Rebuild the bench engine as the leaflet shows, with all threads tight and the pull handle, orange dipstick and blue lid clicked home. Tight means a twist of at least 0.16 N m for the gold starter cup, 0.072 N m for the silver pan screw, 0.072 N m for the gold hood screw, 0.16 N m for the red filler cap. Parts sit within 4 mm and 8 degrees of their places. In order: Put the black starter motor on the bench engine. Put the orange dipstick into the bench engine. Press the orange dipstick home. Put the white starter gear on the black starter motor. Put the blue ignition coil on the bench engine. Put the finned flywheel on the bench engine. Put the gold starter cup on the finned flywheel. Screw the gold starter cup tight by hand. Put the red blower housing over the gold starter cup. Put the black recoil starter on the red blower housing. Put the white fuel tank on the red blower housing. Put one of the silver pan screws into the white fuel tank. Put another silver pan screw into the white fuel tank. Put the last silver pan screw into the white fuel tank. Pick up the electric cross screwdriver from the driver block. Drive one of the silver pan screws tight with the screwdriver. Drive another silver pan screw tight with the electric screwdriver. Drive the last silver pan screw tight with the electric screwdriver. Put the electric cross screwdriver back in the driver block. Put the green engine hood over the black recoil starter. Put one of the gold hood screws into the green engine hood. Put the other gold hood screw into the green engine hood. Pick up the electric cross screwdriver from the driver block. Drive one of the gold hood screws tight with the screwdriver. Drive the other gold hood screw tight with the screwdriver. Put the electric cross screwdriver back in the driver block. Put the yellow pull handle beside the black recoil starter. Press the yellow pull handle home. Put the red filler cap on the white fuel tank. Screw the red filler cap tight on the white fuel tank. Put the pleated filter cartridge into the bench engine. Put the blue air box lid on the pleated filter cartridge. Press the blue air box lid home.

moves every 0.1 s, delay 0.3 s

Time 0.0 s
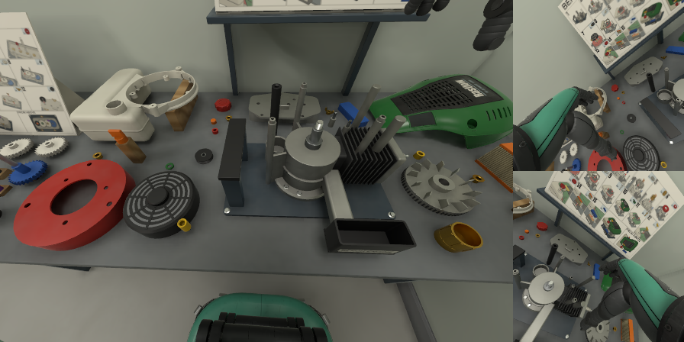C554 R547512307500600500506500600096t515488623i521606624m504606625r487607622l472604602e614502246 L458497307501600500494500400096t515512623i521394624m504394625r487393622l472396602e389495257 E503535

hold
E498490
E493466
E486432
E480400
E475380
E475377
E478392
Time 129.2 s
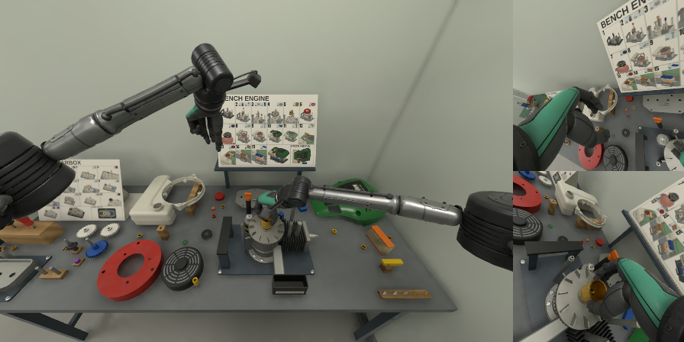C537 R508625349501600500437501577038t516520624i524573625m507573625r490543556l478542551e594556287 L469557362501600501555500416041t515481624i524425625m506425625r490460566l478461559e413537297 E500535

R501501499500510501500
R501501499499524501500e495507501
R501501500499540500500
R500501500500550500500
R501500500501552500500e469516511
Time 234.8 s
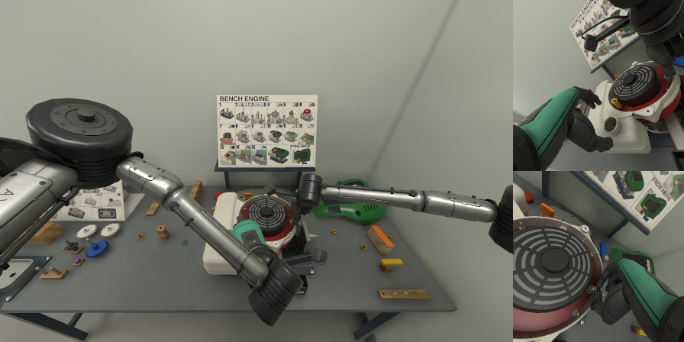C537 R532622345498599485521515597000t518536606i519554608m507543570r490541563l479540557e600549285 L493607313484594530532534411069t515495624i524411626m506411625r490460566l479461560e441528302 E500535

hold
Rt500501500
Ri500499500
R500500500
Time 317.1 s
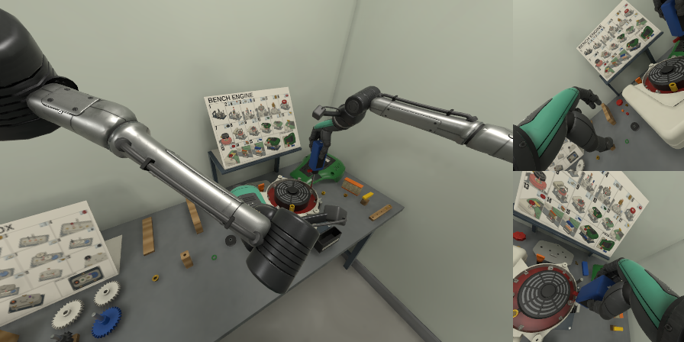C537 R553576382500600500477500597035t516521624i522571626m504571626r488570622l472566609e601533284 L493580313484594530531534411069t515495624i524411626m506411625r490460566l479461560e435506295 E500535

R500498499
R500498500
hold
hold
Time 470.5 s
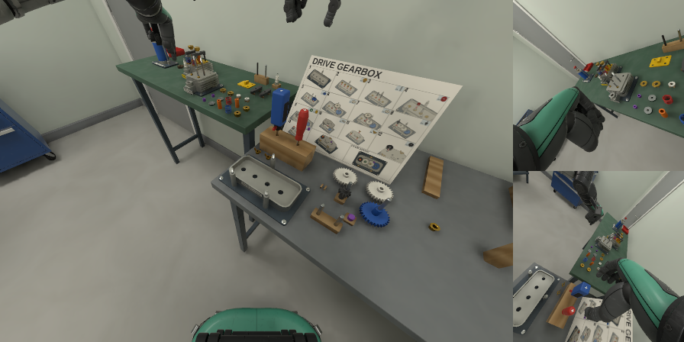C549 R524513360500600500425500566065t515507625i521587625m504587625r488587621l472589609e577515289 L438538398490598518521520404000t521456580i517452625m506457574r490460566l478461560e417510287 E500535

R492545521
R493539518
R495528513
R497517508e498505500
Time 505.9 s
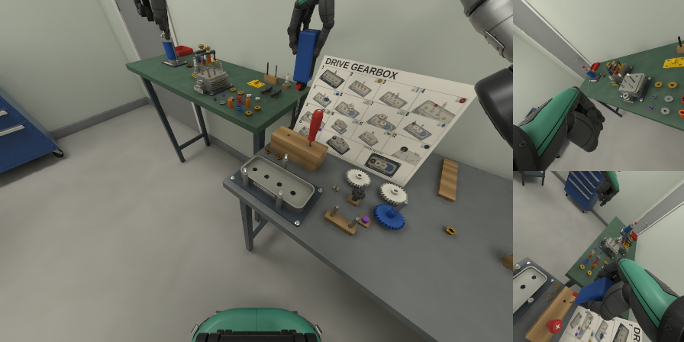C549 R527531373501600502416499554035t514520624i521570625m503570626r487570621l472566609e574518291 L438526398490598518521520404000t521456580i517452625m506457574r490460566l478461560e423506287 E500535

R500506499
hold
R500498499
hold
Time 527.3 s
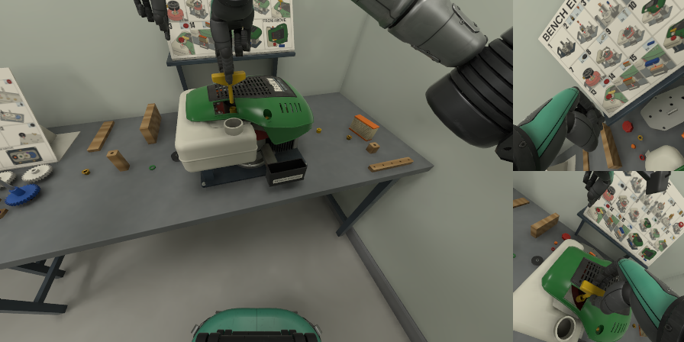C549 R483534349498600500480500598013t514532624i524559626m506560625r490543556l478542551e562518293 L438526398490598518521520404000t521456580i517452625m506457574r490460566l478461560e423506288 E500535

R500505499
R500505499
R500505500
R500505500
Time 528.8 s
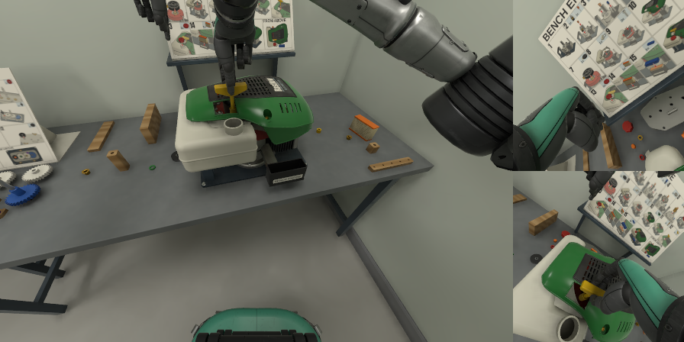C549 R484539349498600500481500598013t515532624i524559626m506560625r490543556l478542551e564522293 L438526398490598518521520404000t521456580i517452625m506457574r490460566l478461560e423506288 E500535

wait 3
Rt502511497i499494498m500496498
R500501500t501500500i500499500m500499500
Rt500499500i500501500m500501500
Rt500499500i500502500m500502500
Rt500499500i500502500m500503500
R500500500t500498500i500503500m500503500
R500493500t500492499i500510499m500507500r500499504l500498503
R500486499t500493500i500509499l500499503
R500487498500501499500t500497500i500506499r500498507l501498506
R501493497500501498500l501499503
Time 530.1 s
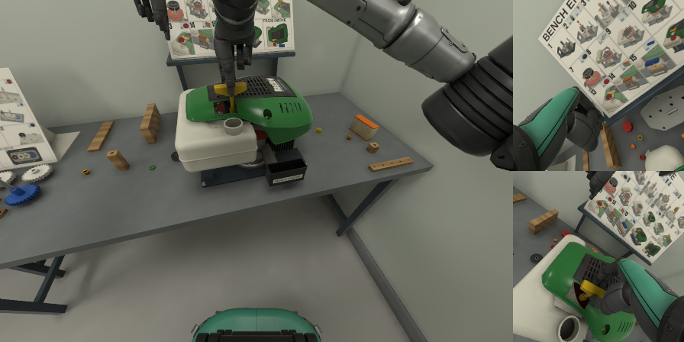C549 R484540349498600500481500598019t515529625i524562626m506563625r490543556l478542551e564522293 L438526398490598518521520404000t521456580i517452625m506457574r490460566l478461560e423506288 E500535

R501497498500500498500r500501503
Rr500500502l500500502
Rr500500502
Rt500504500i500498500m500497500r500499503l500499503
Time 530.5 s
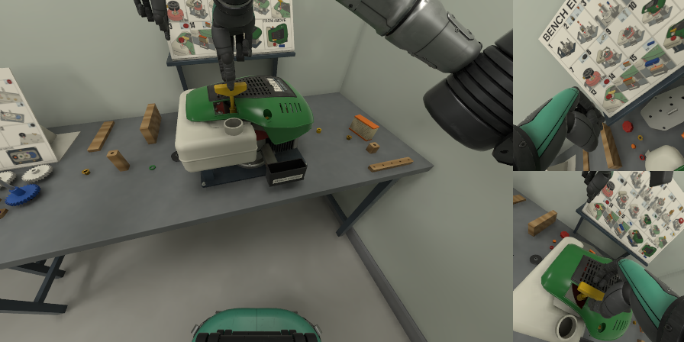C549 R484536349499600500482500598032t514523624i524570625m506569625r490541562l478540555e562519293 L438526398490598518521520404000t521456580i517452625m506457574r490460566l478461560e423506288 E500535

Rt500506500i500496500m500495500
hold
Rt500505500i500496500m500495500l501500501
Rt500504500i500496500m500495500
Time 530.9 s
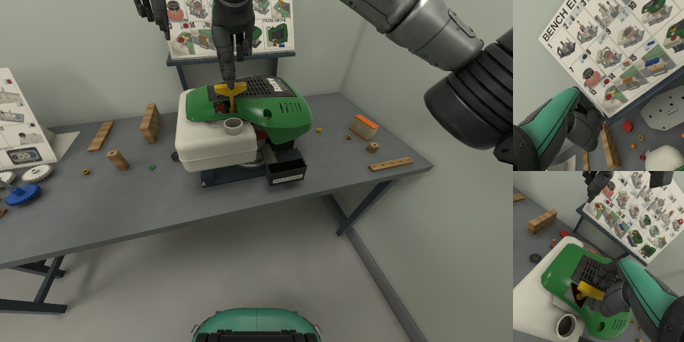C549 R484535348500600500482500598028t515526625i524569625m506568625r490541566l478539558e562519293 L438526398490598518521520404000t521456580i517452625m506457574r490460566l478461560e423506288 E500535

Rt500504500i500496500m500495500
Rt500505500i500496500m500495500
Rt500505500i500496500m500495500
Rt500505500i500496500m500498500
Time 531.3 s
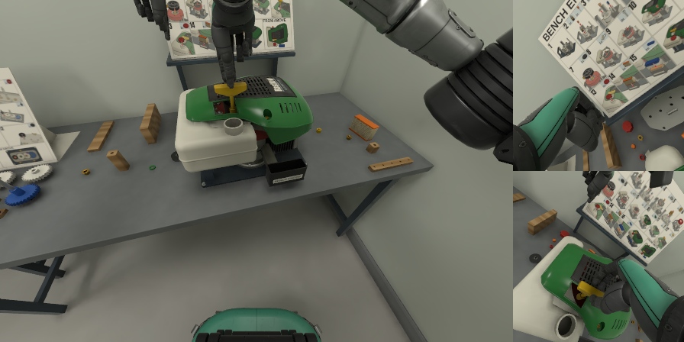C549 R484535348500600500482500598017t515531625i524564625m506562625r490541566l479539560e562519293 L438526398490598518521520404000t521456580i517452625m506457574r490460566l478461560e423506288 E500535

Rt500505500i500496500m500501500
Rt500505500i500495500
Rt500505500i500495500
Ri500495500
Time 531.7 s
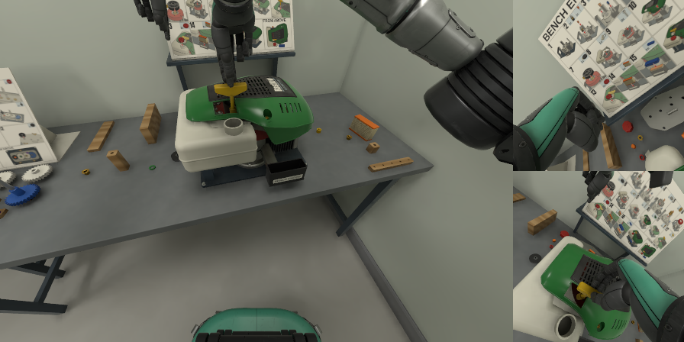C549 R484535348500600500482500598006t515537625i524559625m506557626r490541566l479539560e562519293 L438526398490598518521520404000t521456580i517452625m506457574r490460566l478461560e423506288 E500535

Ri500499500m500499500
Rt502516493i498493497m500492496r500500498l500500499
Rt504530484i496486493m499485492r500500497l500500497
Rt506540475i495480490m499479488l501500497
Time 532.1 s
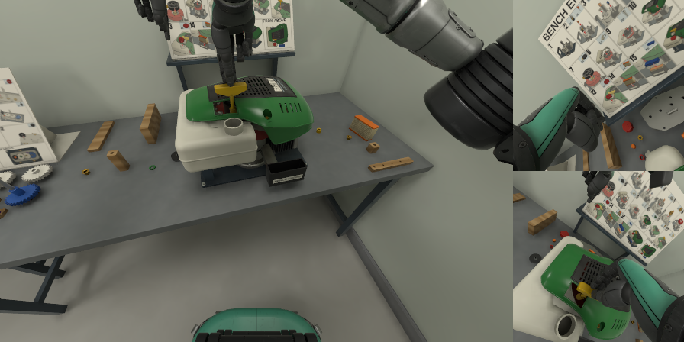C549 R484535348500600500482500598001t515541625i524555626m506560626r490541566l479539560e562519293 L438526398490598518521520404000t521456580i517452625m506457574r490460566l478461560e423506288 E500535

Ri496481490r500500497
Rr500500497l501501497
hold
Rr500500497
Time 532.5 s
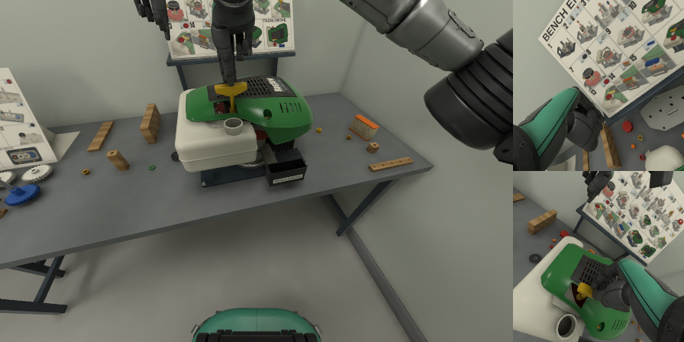C549 R484535348500600500482500598001t513541624i523554625m505560626r490540564l479539557e562519293 L438526398490598518521520404000t521456580i517452625m506457574r490460566l478461560e423506287 E500535

Rr500500497l500500498
R501502499
R500504499r500501497l500500498
R501506499
R501507500
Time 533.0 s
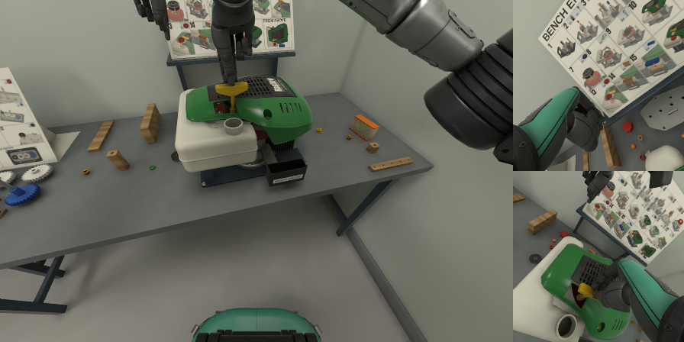C549 R484535348500600500482500598000t512541624i522554625m504560626r490540560l479540554e562519293 L438526398490598518521520404000t521456580i517452625m506457574r490460566l478461560e423506287 E500535

R502509502r499501499l500501499
R501511502
R502512502
R502513503r500501499l500501499
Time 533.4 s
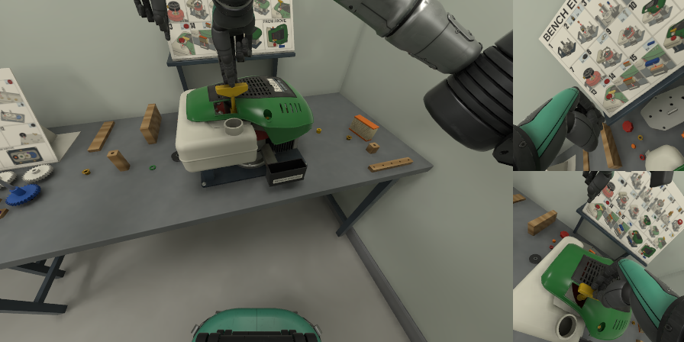C549 R484536349500600501482499598000t512541624i522554625m504560626r490541557l479540552e563520294 L438526398490598518521520404000t521456580i517452625m506457574r490460566l478461560e423506288 E500535

R503515503
R503517503
R504518504
R504520505
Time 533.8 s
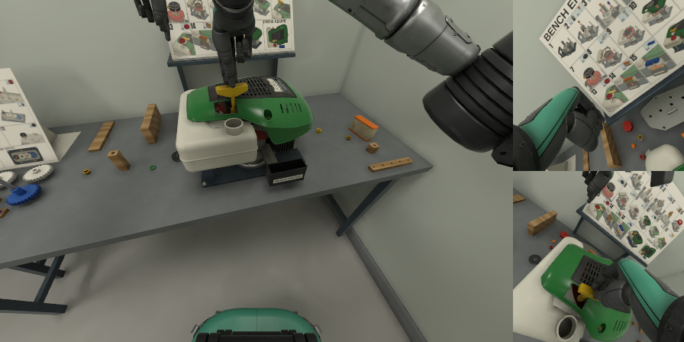C549 R484536349499600501482499598000t511541624i522553625m504559625r490542557l478541551e563520294 L438526398490598518521520404000t521456580i517452625m506457574r490460566l478461560e423507288 E500535

R504522505
R505524506
R505526507
R501502504499500500500 L501503505
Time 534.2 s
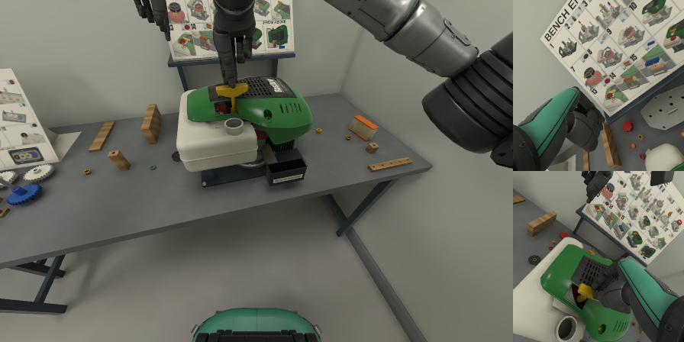C549 R484537350499600502482498598001t511540624i522553624m504559625r490543556l478542551e563521294 L438526399490598518521520404000t521456580i517452625m506457574r490460566l478461560e423507289 E500535

hold
L501502504
hold
hold
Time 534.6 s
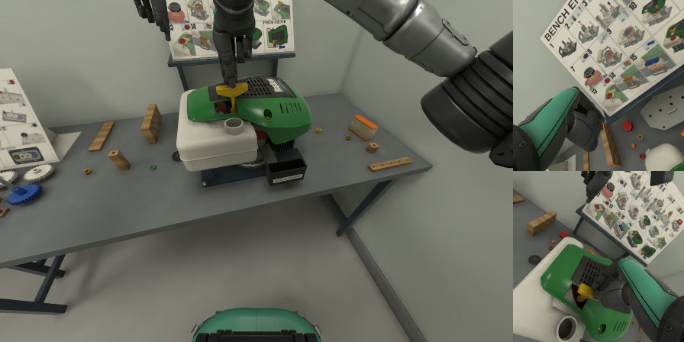C549 R484536350499600501482498598001t511540624i522552624m504559625r490543556l478542551e563521295 L438526399490598518521520404000t521456580i517452625m506457574r490460566l478461560e423507289 E500535

hold
R501496500
R500488498
R499477497
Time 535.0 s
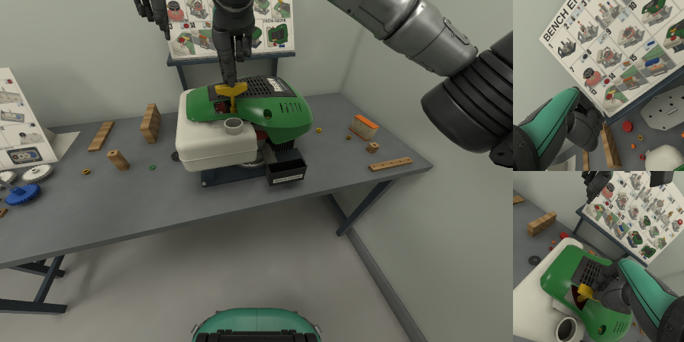C549 R483536350498600501482498598001t511540625i522552624m504558625r490543556l478542551e563521294 L438526398490598518521520404000t521456580i517452625m506457574r490460566l478461560e423506288 E500535

R498470497
R499465497501500500500
R499470498t508528482i498488494m501483490
R500482500
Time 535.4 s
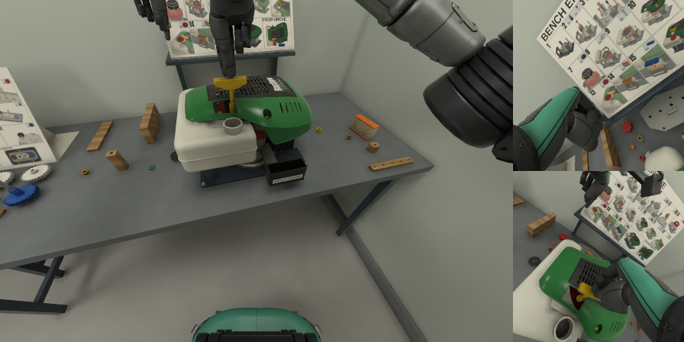C549 R483530349498600501482499598000t512552620i521548622m504556624r490543556l478542551e561518293 L438526398490598518521520404000t521456580i517452625m506457574r490460566l478461560e423506287 E500536

hold
hold
hold
Rt507527482i497488494m497482490 Li500499500
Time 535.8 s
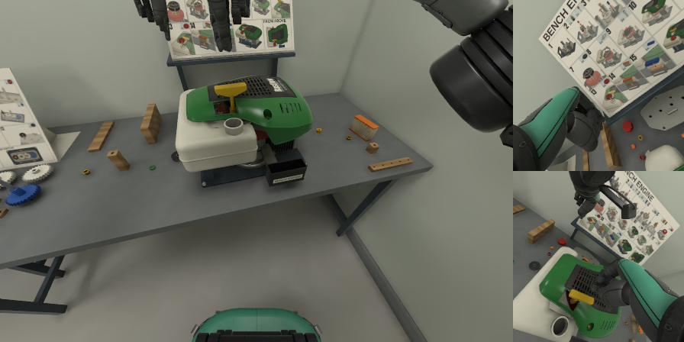C549 R483520349499600502482498598000t514553620i523548622m507556624r490543556l478542551e558512292 L438526398490598518521520404000t521456580i517452625m506457574r490460566l478461560e423506288 E500535

Rm497483490 Lt499500508i499491502m500500504
Rt507526481i498488494m497483490 Lt498509529i499475505m499496522
Ri500487494m494482490 Lt495533543i501455503m499473543
Rt509525481m494483490 Lt495551534i506451499m500448545l501500500
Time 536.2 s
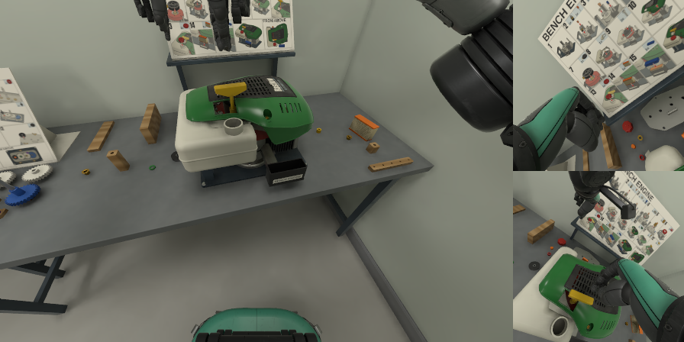C549 R483520349499600502482498598000t513553620i521548623m509557625r490543556l478542551e558512292 L438526398490598518521520404000t521456580i517453624m506457574r490460566l478461560e423507288 E500535

Rt510525481i503488495 Lt496546516i504468497m501448528
Ri504491496m495483490 Lt498529500i503480495m501461508
Rt511524482m503484491 Li503492497m501481500
Rt510523483i504493497m504485492
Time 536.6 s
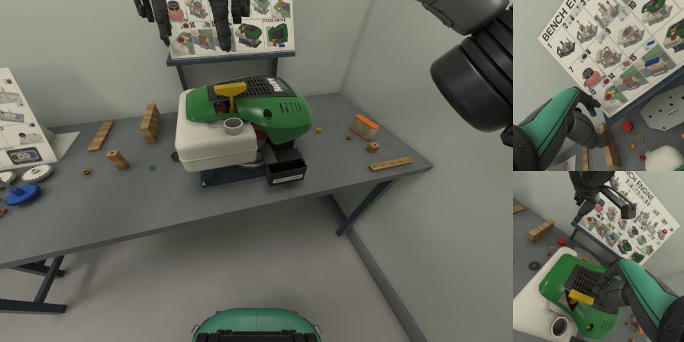C549 R483521349499600502482498598000t509553619i518547622m509558626r490543556l478542551e558512292 L438526398490598518521520404044t517483623i518414629m505434617r490460566l478461560e423506288 E500535

Rt504509492i501497499m502494497 Li502498500
Rt501494504i502501502m501503503r500501498l500501499
Rt498466516i505511505m502514509r500498509l501498508
Rt498469516i504510505m502510509r500497510l501497509
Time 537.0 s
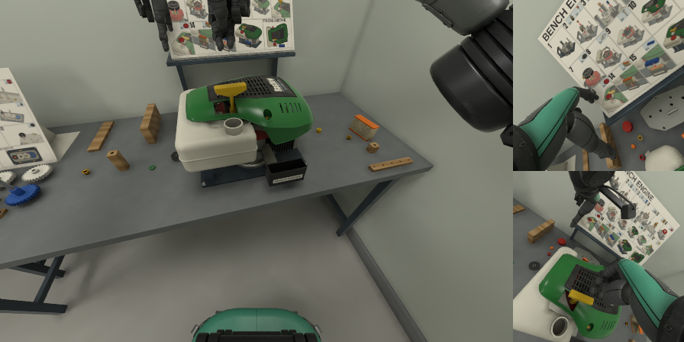C549 R483521349499600502482498598000t515571605i523542621m504543617r490543556l478542551e558512292 L438526398490598518521520404096t515512623i523395624m506394625r490460566l479461560e423506288 E500535

Rt496471514i503507503m501507506
Rt496479508r500500504 Lt500498501m500501500
Rt496487504 L495499496t500489502i500506501m500506500
Rt499494502i499499500m501500500 L487500489i500511501m500512500
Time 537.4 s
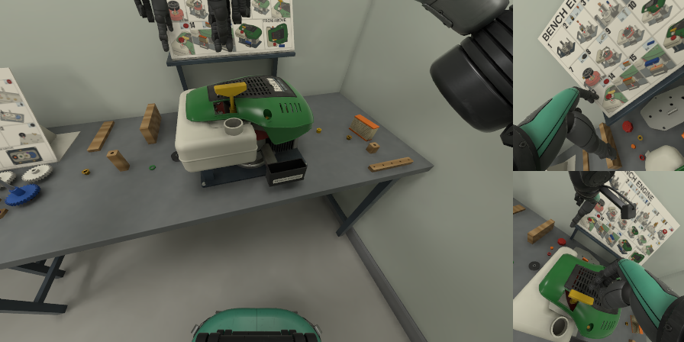C549 R483521349499600502482498598000t516553616i528552626m505552625r490540564l479539558e558512292 L438526398490598518521520404096t515512623i524394624m506394625r490460566l479461560e423507288 E500535

Rt501500499i497495499m500496498r500500499 L475500480t500492501i500513501m500512500
Rt503517493i495488496m499489494r500500497l500501498 L465500472t500496500i500504500m500505500
Rt506531484i493482492m498482489l501500497 L461499470t500497500i500504500m500505500
Rt505531483i494485491m499483489r500500497l501500497 L464500471t500496500e462500474
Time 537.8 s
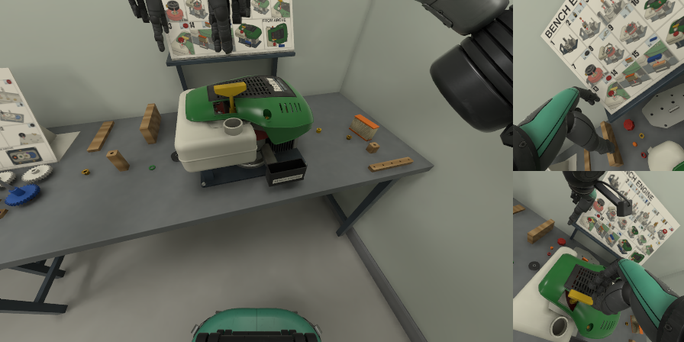C549 R483521349498600502482498598002t512536622i528553626m506553626r490540566l479539559e557512292 L435526396490598518521520404088t515504625i523401626m506400625r490460566l479461560e418506286 E500535

Rt503519490i497490494m499489493r500500497l501501497 L473500478t500496500i500502500r500500499e473501479
Rt503512495i502493497m499493496r500500497l500500498 L482499485t501483500i500508500m500509499r500500497l501499498
Rt502503498i506496499m499497498r500500497l500500498 L491500492t500496500i500502500m500503500r500500499l500499500
Rt502495501i507501501m499501501r500500497l500500498 Lt500503500i500499500m500499501r500500501
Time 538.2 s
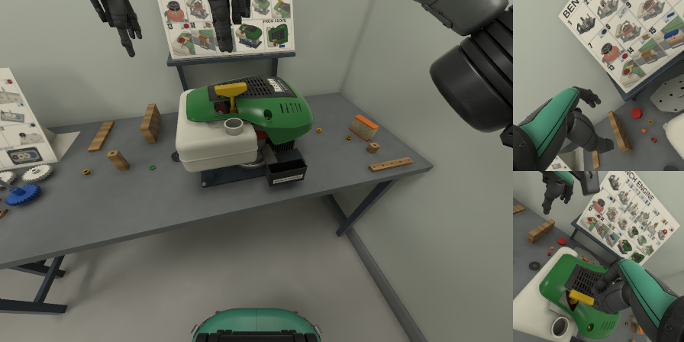C549 R483521349499600502482498598000t512543619i519547624m506548624r490540563l479539556e558513292 L419526384490598519521521404075t515498625i523409626m506409625r490460566l479461560e400507276 E500535

Rt500490503i503505502m501503502l500501498 Lm500495501l500500501
Rt500491503r500501498l500501498 Lm500497500
Rt500496501i500501500m500501500r499502500l500501500
Rt502515494i497491496m499492495l500500501 B502501500
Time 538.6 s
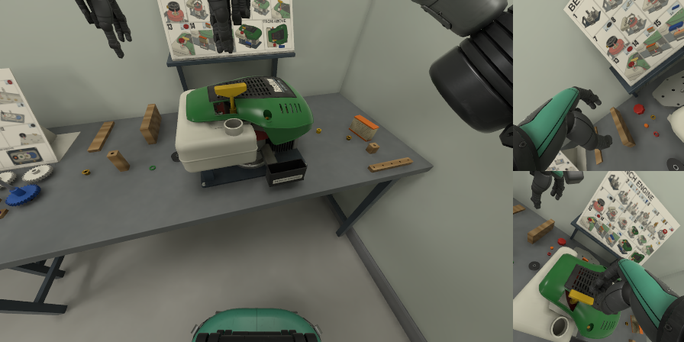C549 R483521349499600502482498598000t514543619i524546624m505548624r490540560l479539554e558513292 L415526381490598518521520404065t515492625i523411626m506412625r490460565l478461559e395508272 E500535

Rt504530485i495484492m499485490l500500501 B506502500
Rt505532483i494485491m499484489r500501499l500501499 B512504500
Rt504523488i497487493m499488492r500501497l500501498 B518505501
Rt503515492i502490495m499492495 B524507501
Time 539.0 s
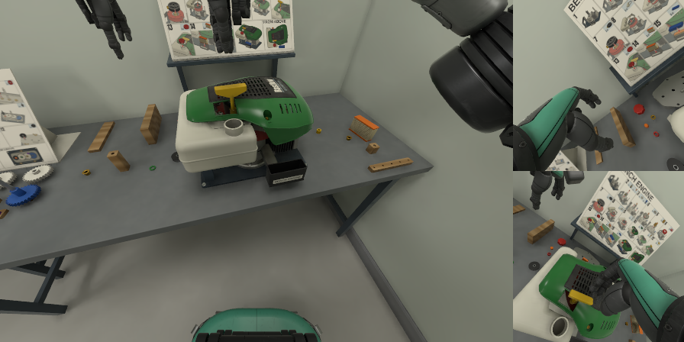C549 R483521349499600502482498598000t514541619i524546624m504547624r490542559l478541553e558513292 L415526381490598518521520404073t515497625i523409626m506409625r490460566l478461560e395508272 E500535

Rt501507497i501495498m498496498r500501498l500501498 B528509501
Rt500499500i502500501m497500501r500501498l500501498 B532510500
Rt499490502i501505502m498504502r500501498 B534510500
Rm500504502r500500499l501500500 B535510501
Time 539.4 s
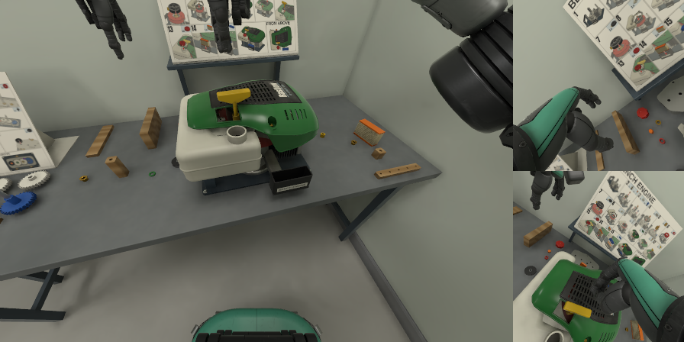C549 R483521349499600502482498598000t515543619i522547624m507547623r490543557l478542552e558513292 L415526381490598518521520404073t515497625i523409626m506409625r490460566l478461560e395508272 E500535

Rt499492502r500499502l501499502 B534511501
Rt501513496i499495497m500493496r500499504l501498504 B533510501
Rt504529488i496488494m499485491r500499503l501499503 B531509500
Rt505533483i496486492m499483489r500500501l500500501 B528508501
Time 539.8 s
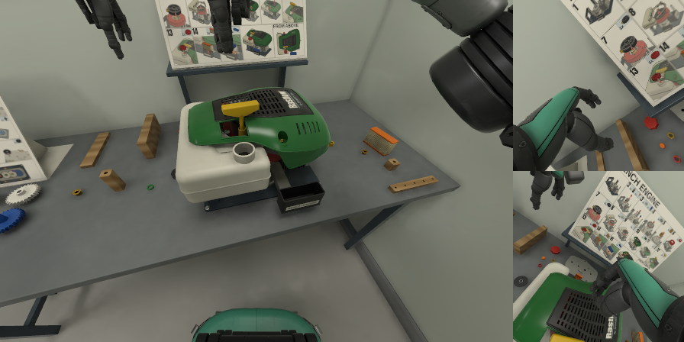C549 R483521349499600502482498598000t514535620i524548625m505551625r490543555l478542550e558513290 L415526381490598518521520404073t515497625i523409626m506409625r490460566l478461560e396508270 E500535

Rt504525487i497491494m498489492r500501497l500501498 B523508500
Rt503516492i499494497m498493496r500501497 B518506500
Rt502508496i502496498m497497498l500501498 B512504500
Rt501499499i505499500m498500500r500501498l500501498 B506502501
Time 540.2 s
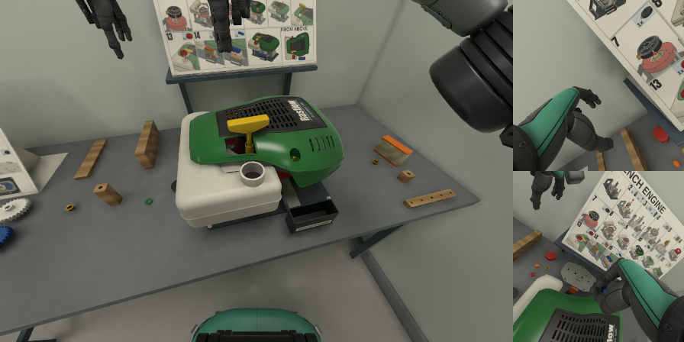C549 R483521349499600501482498598000t514543619i522546624m507547623r490542558l478541553e558513290 L415526381490598518521520404073t515497625i523409626m506409625r490460566l478461560e396508270 E500536

Rt500489503i501505502m501505503r500501498 L501498498
Ri501505502r499500500l501500500
Rt500494502i501502501m501502501r500499503l501498503
Rt502514495i498492497m500492496r500498504l501498504
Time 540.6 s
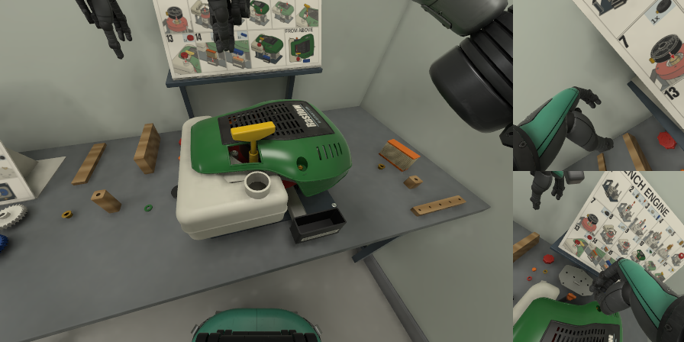C549 R483521349499600501482498598000t514543618i524548624m504548623r490543555l478543550e558513292 L415526381490598518521520404073t515497625i523409626m506409625r490460566l478461560e396508272 E500536

Rt504530486i495484492m499484490r500499503
Rt505532484i494483491m499484489r499500500l500501500
Rt503522489i498487493m499489493r500501497l500501498
Rt502514493i503490496m498493496
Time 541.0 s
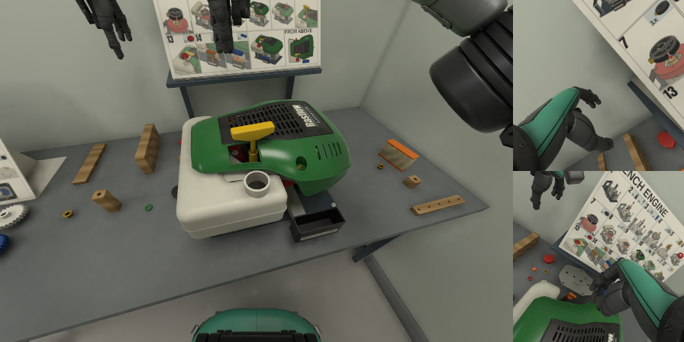C549 R483521349499600502482498598000t515537620i525550626m505549625r490542557l478541552e558513292 L415526381490598518521520404073t515497625i523409626m506409625r490460566l478461560e395508272 E500535

Rt501506497i503494498m498497498l500501498
Rt500497500i505498500m499501501r500501498l500501498
Rt499489503i503503501m502506503r500501498 L500502498500501500500
Rr499500500l500499500 L501509492499504499500
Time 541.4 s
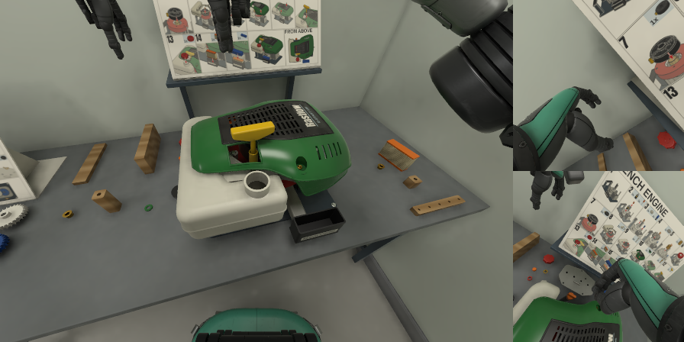C549 R483521349499600502482498598000t514544618i521549625m503546623r490543556l478542551e558513292 L415526381490598518521520404073t515497625i523409626m506409625r490460566l478461560e395508272 E500535

Rr500499503l501499503 L502520486498509499500
Rt501507498i498496499m500496498r500498505l501498504 L500533482497514499500
Rt504524491i496488495m500488493 L500543483496517498500
Rt506535482i494481490m499482488r500500501l501500501 L504549492495518498500
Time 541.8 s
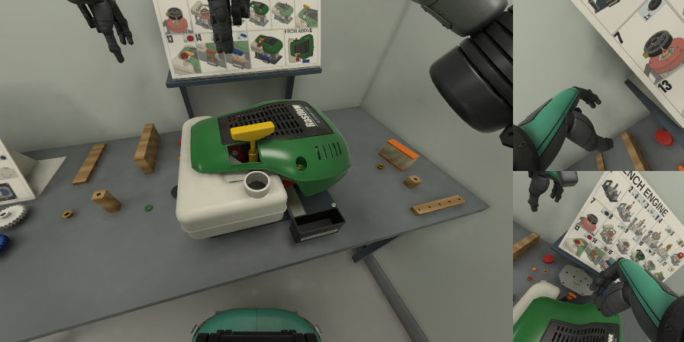C549 R483521349499600502482498598001t514535621i525551626m505551625r490543555l478542550e558513292 L416529379491598518517519403073t515497625i523409626m506409625r490460566l478461560e394509271 E500535

Rt504527486i495485492m499486491r500501498l500501498 L509551502495518499500e496516500
Rt503517491i497491495m499490494 L513551508495518499500e503514508
Rt501509496i499494498m498494497r500501497 L515550511495519499500e508516514
Rt499501499i500498500m498498500l500501498 L515550512495519499500e512519518
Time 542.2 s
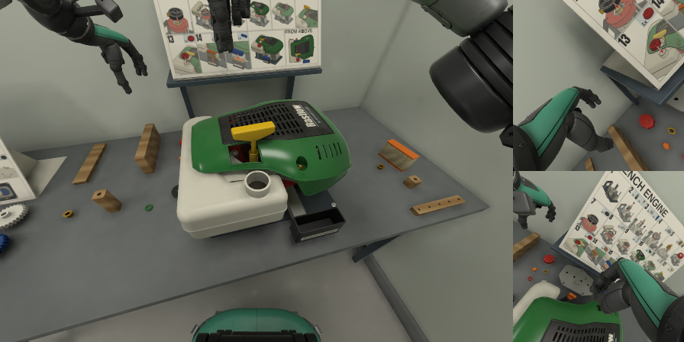C549 R483521349499600502482498598000t515545619i523547624m506546623r490542559l479541553e558513292 L417548374496599514493514401073t515497625i523409626m506409625r490460566l478461560e386517266 E500535

Rt498493501i500503501m499502501r500501498 L516548513496518500500e516519521
Rt499489503i501504502m502505503 L517548514496518500500e521521523
Rm501504502r500500501l501499501 L517548514496517501500
Rt499495501i500501500r500499503l501498503 L516543514496516501500
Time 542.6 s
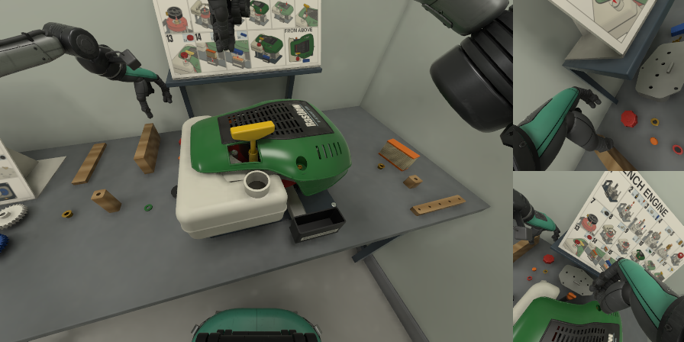C549 R483521349499600502482498598000t515545619i525548625m503545623r490543556l478542551e558512292 L422566378500600508470507405073t515497625i523409626m506409625r490460566l478461560e389524271 E500535

Rt502515495i497490496m500492495r500498504l501498504 L514536511497513501500
Rt504530486i495485492m499485490r500499502l500499502 L510525508499509501500
Rt505532484i495486492m499484489r499500500l500501500 L505515504500505501500
Rt504524487i498490494m499489492r499501497l500501498 L502506502500502500500
